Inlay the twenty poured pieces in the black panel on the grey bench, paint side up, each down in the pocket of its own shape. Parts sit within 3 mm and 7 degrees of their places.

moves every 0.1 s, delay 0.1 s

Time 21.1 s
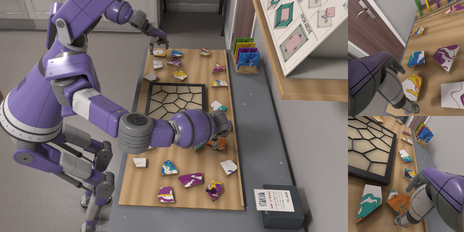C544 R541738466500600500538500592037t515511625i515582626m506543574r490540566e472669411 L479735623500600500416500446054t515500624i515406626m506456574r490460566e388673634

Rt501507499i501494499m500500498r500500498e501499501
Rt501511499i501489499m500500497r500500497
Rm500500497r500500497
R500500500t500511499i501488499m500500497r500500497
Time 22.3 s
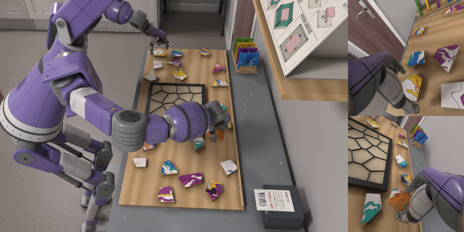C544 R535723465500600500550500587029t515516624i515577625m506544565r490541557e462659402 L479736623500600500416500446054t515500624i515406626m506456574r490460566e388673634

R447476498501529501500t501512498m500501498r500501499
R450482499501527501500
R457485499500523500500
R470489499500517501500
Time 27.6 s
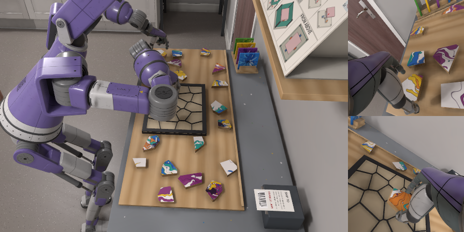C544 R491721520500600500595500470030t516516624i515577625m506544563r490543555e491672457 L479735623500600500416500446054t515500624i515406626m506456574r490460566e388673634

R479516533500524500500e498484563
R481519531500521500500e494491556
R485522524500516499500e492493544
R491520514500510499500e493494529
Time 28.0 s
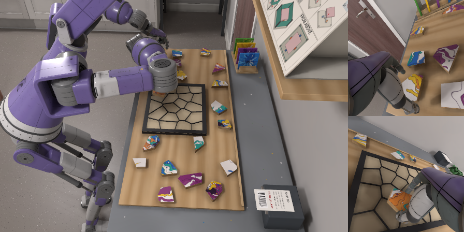C544 R484728531501600499583499445030t516516624i515577625m506544563r490543555e490668476 L479736623500600500416500446054t515500624i515406626m506456574r490460566e388673634

R496515506e496495514
R500508501e499497503
Re500500500
R500501500500500500500
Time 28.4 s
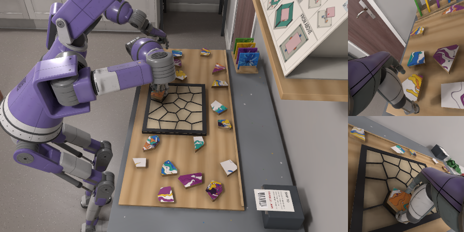C544 R483733534501600499580498439030t516516624i515577625m506544563r490543555e488666484 L479736623500600500416500446054t515500624i515406626m506456574r490460566e388673634

hold
hold
R500502500t499512498e499497502 L499505500t500495500i500504500
R500505500e499494502 L499510500500501500500t500489500i500509500
R500505501e499493502 L499511501t500489500i500510500
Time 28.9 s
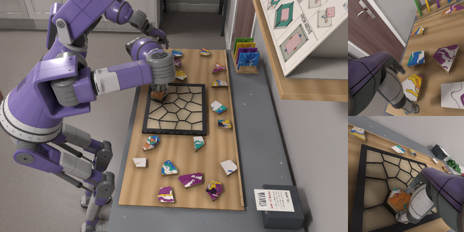C544 R483734534501600499579498439030t515516624i515577625m506544563r490543555e488665484 L479736623500600500416500446053t515499624i515407626m506456574r490460566e388673634

R500504501e499493502 L500509500t500499500i500499500
R501504500 L500505500t500495500i500504500m500500499r500500499
R500504500 Lt500497500i500503500m500500501r499500500
R500502500t502512498 Lt500497500i500502500m500500501r500500501
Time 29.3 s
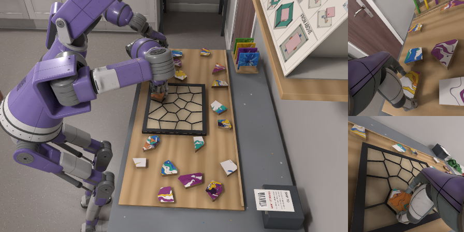C544 R483736534502600499580498439030t514516624i515577625m506544563r490543555e487663485 L479740623500600500416500446042t515492625i515413626m506456574r490460566e388674634

Lt500501500r500500501
Lt500497500i500503500m500500499r500500499
Lt500492499i501508499m500500497r500500497
Rt501509499i501491499 L500499500t500489499i501511499
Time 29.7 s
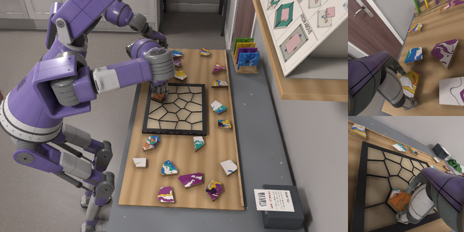C544 R483736534501600499580498439030t515516624i515577625m506544563r490543555e487664486 L479740623500600500416500446038t515489625i515416626m506456574r490460566e388674634

R500501500t500503500i500497500 L500494500m500500497r500500497
Rt500499500i500501500 L501486498500501500500t501488499i501512499m500500497r500500497
Rt500499500i500501500 L503477490500505500500m500500497
R500499500t500498500i500502500 L507472479500510500500t501488499m500500497r500500497
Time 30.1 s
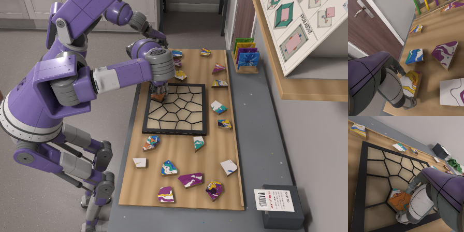C544 R483737534501600499579498439032t515514624i515578625m506544563r490543555e487664486 L479736622500600500415500447036t515488624i515417625m506456570r490460562e388673634

R500492499t500498500i500502500 L513479463500517500500m500500497
R501485498501497500500t500495500i500506500m500500502r500499502 L518489450500522500500m500500497r500499497
R502483492501485501500t500490500i500511500m500499506r500499505 L519496443500525500500
R504486486500473501500t500488500i500513500m500498507r500499505 L519499443500525500500m500500497r500499497e534506498
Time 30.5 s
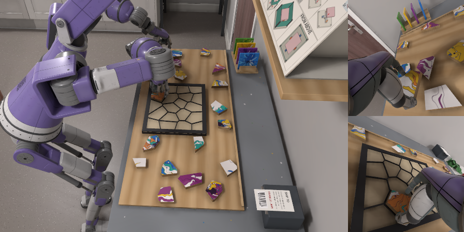C544 R483733534501600500582499443038t515511624i515583626m506544564r490543556e488660482 L485729605500600500404500471036t515488624i515417625m506456567r490459559e397675634

R505491481500465500500m500499507r500499505e504479458 L519500443500525500500e537505496
R506496478500460500500m500500505r500499505e502481450 L519499443500526500500
R505499476500457500500m500501504r500499505e500486439 L519500443499526500500m500499498r500499499
R505500476500458500500r500499504e496491433 L520500443499526499500
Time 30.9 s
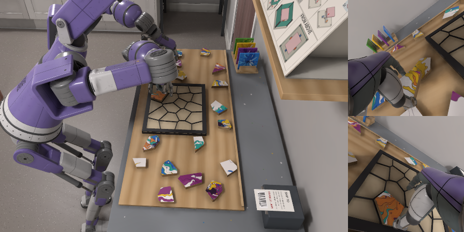C544 R485729527501600500599499484053t515500624i515594626m506543572r490541562e489654468 L492728585500600501400500503036t515488624i515417625m506456564r490459556e409677633

R504500475500458500500e489493429 L520500443500526499500
R504500474500458501500e481496426 L519500443500525500500
R503500473500458501500e473497427 L518500444499525500500
R503500471500458501500e468506430 L519499443499525500500
